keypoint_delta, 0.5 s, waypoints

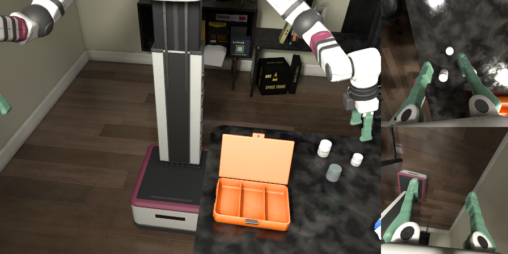R -515 494 695, 0 100 0, -99 0 14, 100. L 478 596 739, 27 96 2, 1 1 -100, 55. Camera 724, 0 63 78, 100 0 0

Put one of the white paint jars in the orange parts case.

R500500500 L510513492498497487520499485
